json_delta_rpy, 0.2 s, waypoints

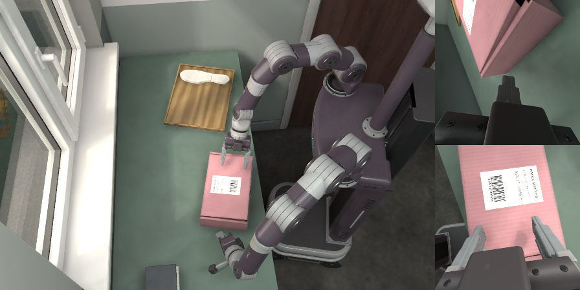R 429 107 120, 5 53 -85, 100 2 8, 80. L 442 395 84, 45 -65 -61, -36 50 -79, 0. Base. Camera 385 894 1541, 7 -52 -85, -99 -15 0

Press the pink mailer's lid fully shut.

{"right": {"position": {"x": 0.2, "y": -0.2, "z": -5.8}, "rotation": {"roll": 0.2, "pitch": 0.3, "yaw": 0.0}}, "left": {"position": {"x": -0.3, "y": 0.0, "z": -0.6}, "rotation": {"roll": -0.4, "pitch": -0.1, "yaw": 0.0}, "grip": 0.01}, "base": {"forward": -0.1, "left": -0.2, "turn_left": 0.0}}
